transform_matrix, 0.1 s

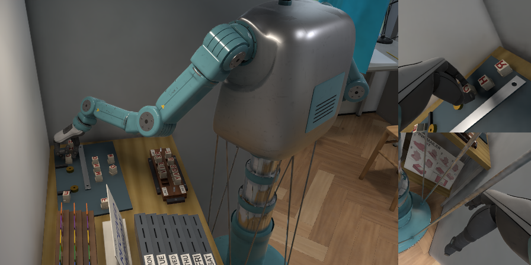R 161 -151 -5, -11 -10 -99, 76 63 -15, 96, tips 15 -12 123, 21 106 124, 4 106 125. L 506 486 37, 0 0 -100, -48 -88 0, 10, tips 15 -29 125, 15 -64 126, 7 -44 74. Base. Camera -578 987 869, 57 -63 -53, -71 -70 7
right matrix: -0.640 0.760 -0.112 0.161 0.768 0.633 -0.098 -0.151 -0.004 -0.149 -0.989 -0.005; gripper: 0.096; thumb: 0.015 -0.012 0.123; index: 0.021 0.106 0.124; middle: 0.004 0.106 0.125
left matrix: 0.879 -0.476 -0.004 0.506 -0.476 -0.879 0.002 0.486 -0.004 0.000 -1.000 0.037; gripper: 0.010; thumb: 0.015 -0.029 0.125; index: 0.015 -0.064 0.126; middle: 0.007 -0.044 0.074
base: 0.000 0.000 0.000

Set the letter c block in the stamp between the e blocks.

left matrix: 0.879 -0.476 -0.003 0.507 -0.476 -0.879 0.002 0.486 -0.004 0.000 -1.000 0.037; gripper: 0.000; thumb: 0.015 -0.034 0.124; index: 0.015 -0.059 0.125
